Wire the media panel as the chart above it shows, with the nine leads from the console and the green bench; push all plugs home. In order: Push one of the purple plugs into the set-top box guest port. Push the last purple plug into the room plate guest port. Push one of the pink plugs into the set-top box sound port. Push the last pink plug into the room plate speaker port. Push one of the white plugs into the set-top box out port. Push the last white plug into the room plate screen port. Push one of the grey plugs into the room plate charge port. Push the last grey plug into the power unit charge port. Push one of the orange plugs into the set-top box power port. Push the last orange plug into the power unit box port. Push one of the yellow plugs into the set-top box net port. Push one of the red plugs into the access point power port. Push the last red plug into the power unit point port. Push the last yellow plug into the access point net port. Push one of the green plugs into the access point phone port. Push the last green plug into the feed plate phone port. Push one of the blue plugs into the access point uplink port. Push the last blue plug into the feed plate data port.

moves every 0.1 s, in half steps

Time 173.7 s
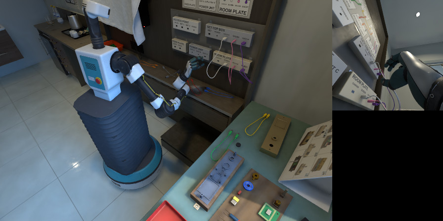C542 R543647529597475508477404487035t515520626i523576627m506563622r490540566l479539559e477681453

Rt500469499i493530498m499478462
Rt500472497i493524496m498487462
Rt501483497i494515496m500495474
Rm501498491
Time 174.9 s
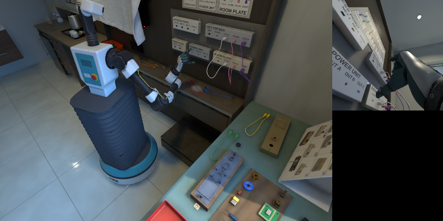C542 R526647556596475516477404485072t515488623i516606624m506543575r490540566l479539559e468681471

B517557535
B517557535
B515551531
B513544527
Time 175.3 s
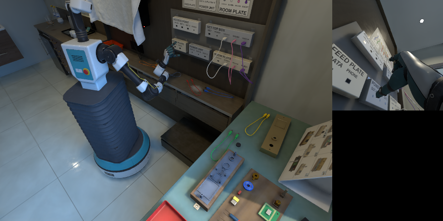C542 R501647587594475525479404483072t515488623i516606624m506543575r490540566l479539559e452681497

B510534521
B507521513
hold
hold
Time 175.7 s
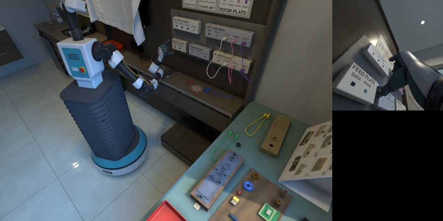C542 R493647596593475528480404482072t515488623i516606624m506543575r490540566l479539559e445681507

hold
hold
hold
hold
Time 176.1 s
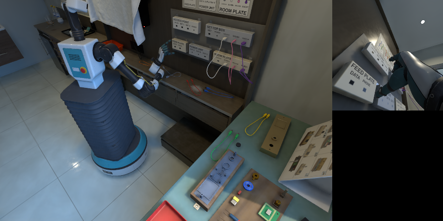C542 R493647595593475528480404482072t515488623i516606624m506543575r490540566l479539559e445681507

hold
hold
hold
hold
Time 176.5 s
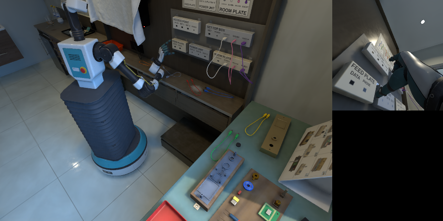C542 R494647595593475528480404482072t515488623i516606624m506543575r490540566l479539559e445681507

hold
R497516508497494512500t500506501i500494501
R500534516495488529500t500511501i500489501
R504542514499488544500t499515501i499488501
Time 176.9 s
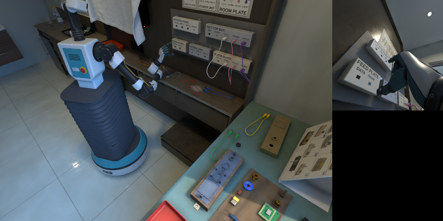C542 R494653598594488533494402483058t515496624i516596626m506543575r490540566l479539559e443682507

R509540509504490554500t499513500i499491499
R511538505509494559500t500512500i500490500
R512536503509496561500t500513500i500488500
R511538507507496564500t500513500i500488500
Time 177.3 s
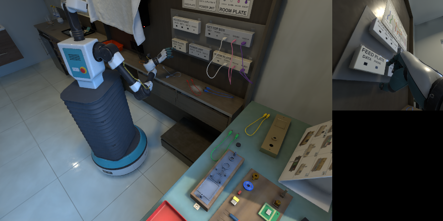C542 R497663599589525538535409478035t515513624i515582626m506543575r490540566l479539559e436687508

R507542511505494562500t500511500i500489500
R500548520501490562500t500509500i500488500
R493554529499486561500t500507500i500495500
R482560540495480559500t500502500i500495500
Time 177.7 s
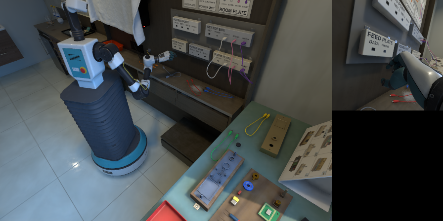C542 R496675604567560545572433482019t515524625i515571626m506543574r490540566l479539559e433690512

R475562549492474557500t500499500
R466562558490468555500t501507498i501489498m500500499r500500499l500500499
R461562563492464551500t500501500i500498500m500501500r500500501l501500500
R456560569491460547500t500501500r500500501
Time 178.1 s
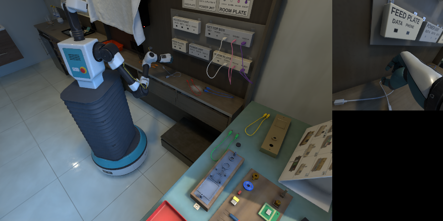C542 R489688615533580551592461502012t515527624i516564625m506543574r490540566l479539559e431692518

R454560572493456545500i499504501m500500501r500500501l500500501
R456560575495454543500
R462558575499454540500r500500499
R474550569502458536500
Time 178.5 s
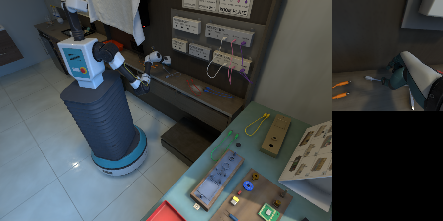C542 R479701631491585551594490533016t515525624i515568626m506544575r490540567l478539560e433691526

R484540554505466528500
R493522529504482516500
R499504508503494506500
hold
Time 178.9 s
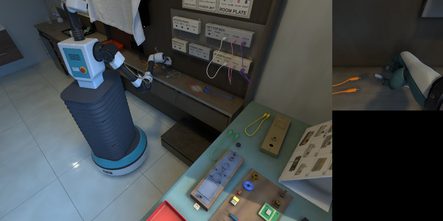C542 R476707638472582550588501547016t515525624i515568626m506543575r490540566l478539560e436689530

hold
hold
hold
R498498500
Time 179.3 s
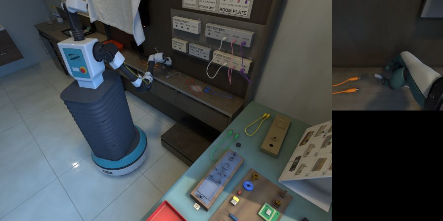C542 R476707638472582551588501547016t515525624i515568626m506543575r490540566l478539560e436689530

R498500500
hold
hold
hold
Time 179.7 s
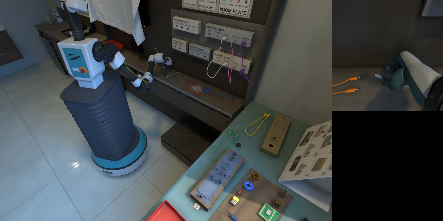C542 R476707638472582551588501547016t515525624i515568626m506543575r490540566l478539560e436689530

R494506505
R491518509
R489528513498502498500
R488530515
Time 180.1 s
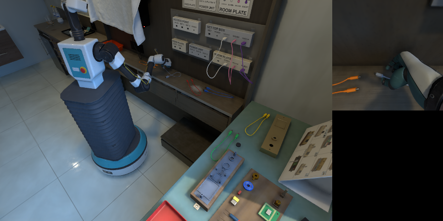C542 R475712640473582550588501547016t515525624i515568626m506543575r490540566l478539560e433691532

R488530515
R489526513
R491518511
R493512507
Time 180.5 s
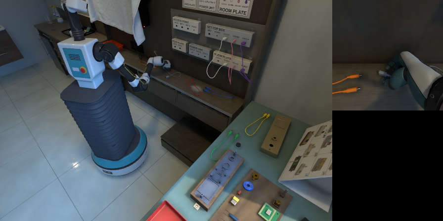C542 R473717643473582550588501547016t515525624i515568626m506543575r490540566l478539560e428693536

R494504505
hold
hold
hold
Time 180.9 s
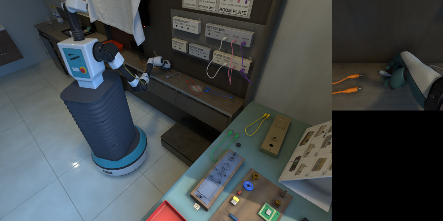C542 R473718644473582550589501546015t515525624i515568626m506543575r490540566l478539560e427693537

Rt500505500i500494500
hold
R498498498i500493499
Rt500504500i501493499
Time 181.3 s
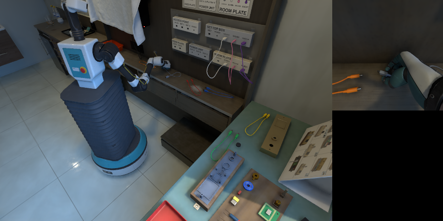C542 R473718644473582550589501546008t515530624i515562625m506543575r490540566l478539560e427693537

Ri501494500
Rt499503500
Rt499504500i500496500
Rt499505500i500495500
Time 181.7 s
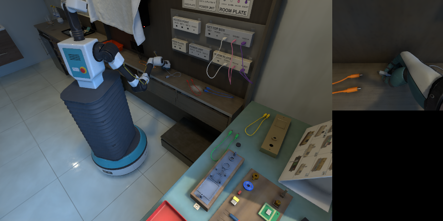C542 R473718644473582550589501546003t516532624i516557626m506543575r490540566l478539560e427693537

Rt499505500i500495500
Rt499503499i500497499
Rt500507498i501493497m500500498r500500499l501500499
Rt500511496i502490495m500500497r500500497l501500497
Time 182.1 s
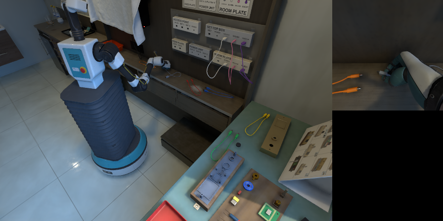C542 R473718644473582550589501546001t516533625i516554626m506544574r490540565l479539559e428693537

R498492500t500513496i502489496m500500497
R498484498t500513496i502489496m500500497r500500497l501500497
R500470498t500509497i501492497m500500497r500500497l501500497
R501458494t501505498i501494498m500500497
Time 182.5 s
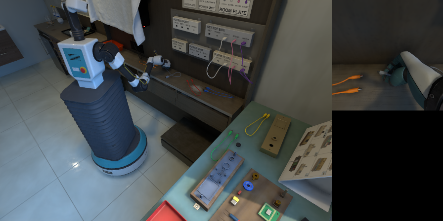C542 R473716643473582550589501546000t515535624i516555626m506544570r490540562l479539556e428693537

R501450494m500500497r500501497l500501498
R501454492m500500497
R499464494t500506499
hold
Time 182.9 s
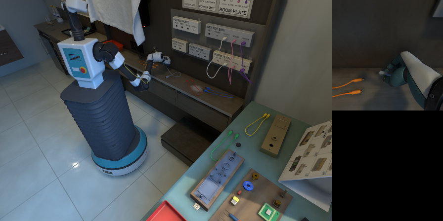C542 R474707642473582550589501546001t515534624i516555625m506544567r490541559l479540554e432691536

R498492498
hold
hold
hold
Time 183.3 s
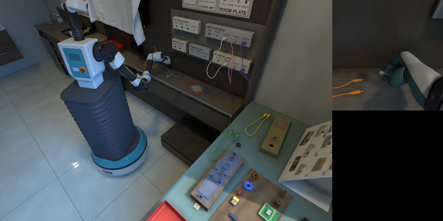C542 R474707642473582550589501546000t515534625i516555626m506544567r490541559l479540554e432691536

hold
R498494500
hold
hold
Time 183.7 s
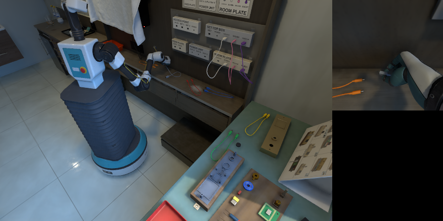C542 R474706642473582550589501546000t515534625i516555626m506544566r490541559l479540554e432691536

hold
R498470480503508492500t502508498i501493498r500501500
R500442462504518485500r500501499l500501499
R505424439506530481500m500501499
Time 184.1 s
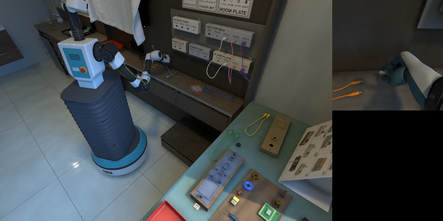C542 R475699637483583554592494539000t516534625i516555626m506544566r490542559l479541553e432691532

R516424426506540481500t501509497i501491496m500501498r499501498l500501499
R527434418506550483500t501511497i502489496m500501498l500500499
R537446419506554485500t501513496i502488495m500500498r500501498l500500499
R543458421508556485500t501514495i502486495m500500498l500500499
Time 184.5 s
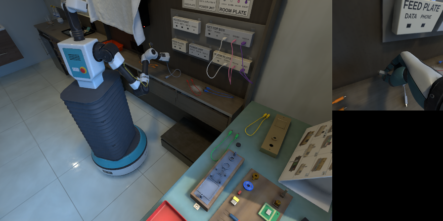C542 R482687621511580558598482505000t516535624i516555625m506545564r490542557l478541552e432691524

R547462422510558483500t501515495i502485494r500501499
R548460426512556479500t501516495i503484494
R546456430513552474500
R543450437516548468500
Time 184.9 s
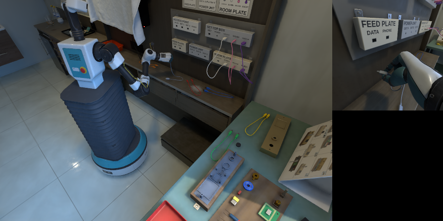C542 R493679607545571555589469467000t516535624i517555626m506545563r490543556l478541551e434690519

R538444441518544464500
R529434452517536456500
R518422464516526450500
R504414479514516446500
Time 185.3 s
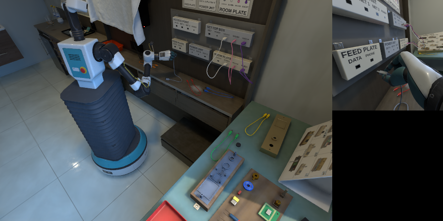C542 R500664597575545549566450445000t516535624i517555626m506545563r490543556l478541551e435689517

R491410491510506445500
R475408507504498443500
R462410518497490442500
R449414530492484445500
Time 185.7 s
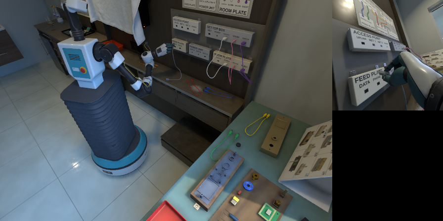C542 R496647599585515551546431444000t516535624i517555626m506545563r490543556l478541551e438688516

R442422535488482447500
R442434535485482453500
R451450528486484463500
R470470516492490479500
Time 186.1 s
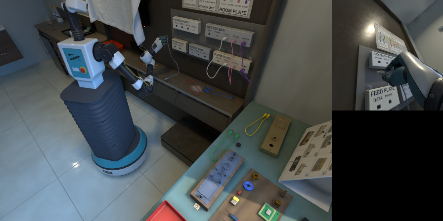C542 R484632606579493561525413457000t516535624i517555626m506545563r490543556l478541551e441685514

Rt502513495i502486494l500500499
Rt502508497i501491496r500500499
Rt501507498i500493497
Rm500500501r500500501l501500501
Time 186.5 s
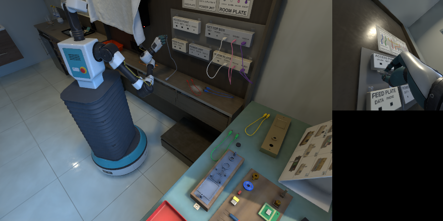C542 R484632606579492561524413457001t517534624i516555625m506545563r490543556l478541551e441685513

hold
Ri501493498 B501497495
R496496500 B505487481
R500498500 B510474463
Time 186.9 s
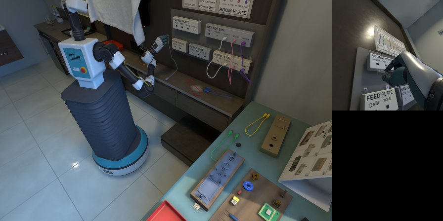C542 R487631603580491559523413457001t517535625i516555626m506545564r490543557l478541552e444685511

B514464450
B515461446
B514464450
B510474463
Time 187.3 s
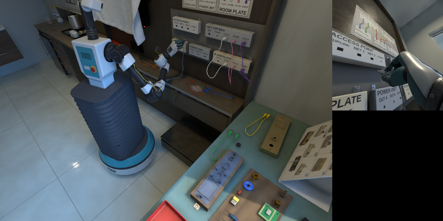C542 R519633580589493545516413454001t517535625i516555626m506545564r490543557l478541552e457685498

B505487481
hold
hold
hold
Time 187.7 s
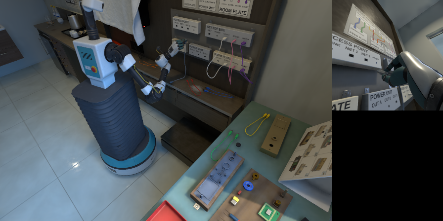C542 R518631577590492544515413453001t517535625i516555626m506545564r490543557l478541552e458685495

hold
hold
hold
hold
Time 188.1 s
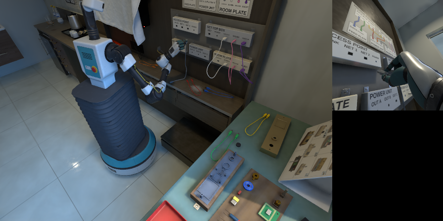C542 R520632577590492544515413453001t517535625i516555626m506545564r490543557l478541552e459685495

hold
hold
hold
R516504484494508501500
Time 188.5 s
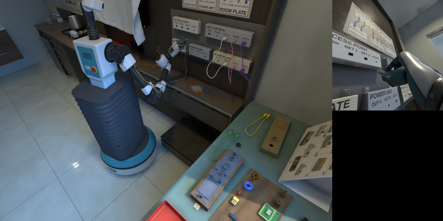C542 R520632576590492543515413453001t517535625i516555626m506545564r490543557l478541552e459685495

R535514468488518499500
R551520454482526500500
R562526445478532501500
R568528440476536501500t499508498i501491497
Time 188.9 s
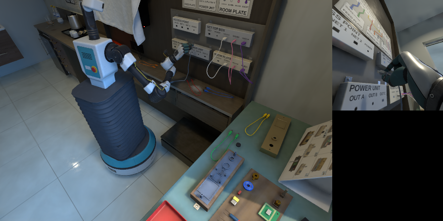C542 R532637566596497526507407464001t517534625i516555626m506545564r490543557l478541552e466677487

R570528440478536499500t499510497i502489496
R570528440478536499500t500512496i502488495m500500499r500500499
R570528442476536501500t500513496i502487495l500500499
R568530442476536501500t501515495i503486495
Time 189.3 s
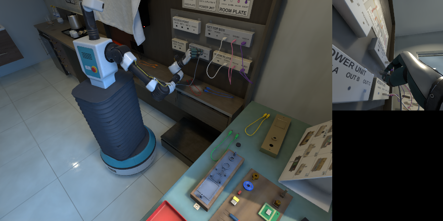C542 R547644553600499502499402479000t516535624i516554625m506545563r490543556l478541551e471669482

R568530442478534501500t501513496i502487496
R563528449482528500500t501511496i502489496
R556528457486522502500t501513496i502487495
R547528469490514503500t501515495i502486494
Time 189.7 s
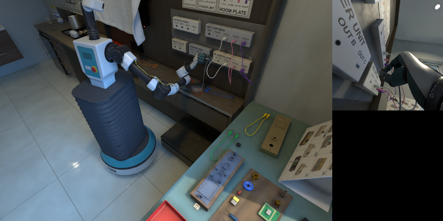C542 R560650542599498484497400491000t516534624i517554626m506545563r490543556l478541551e473667483

R538528478494508503500t501510497i501491496
R530524484t500508498i500493498
R523518489t501508498i501493498m500500501l500500501
R511508493r500500501
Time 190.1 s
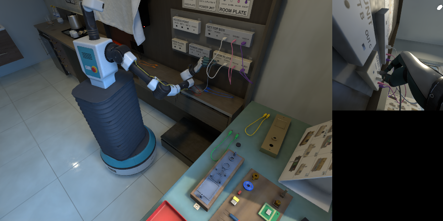C542 R566656539598499481498400493000t516534624i516555626m506545563r490543556l478541551e473668486

hold
hold
hold
hold
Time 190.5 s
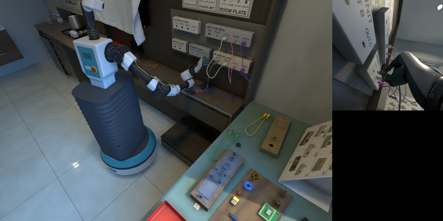C542 R566656538598499482498400493001t516534625i516555626m506545564r490543557l478541552e473668486

R500496504496500496500
R503498506493500493500
R503498508491500493500
R503498508491500493500
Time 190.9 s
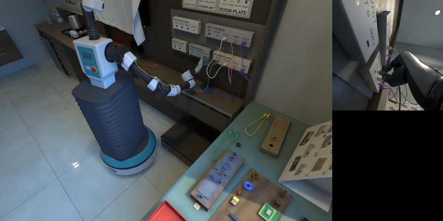C542 R567656540598494482494400498001t516534625i516555626m506545564r490543557l478541552e473669487

hold
hold
hold
hold
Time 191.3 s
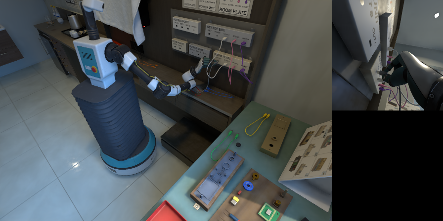C542 R568656540598493482492400499001t516534625i516555626m506545564r490543557l478541552e473670488

hold
R498496500500498500500
R498496502498498500500
R500496502
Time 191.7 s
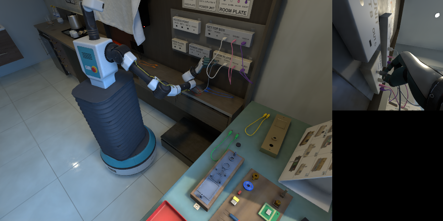C542 R568656540598493483492400500001t516534625i516555626m506545564r490543557l478541552e473669488

R500496502
R500496504
R500496504
R502496504
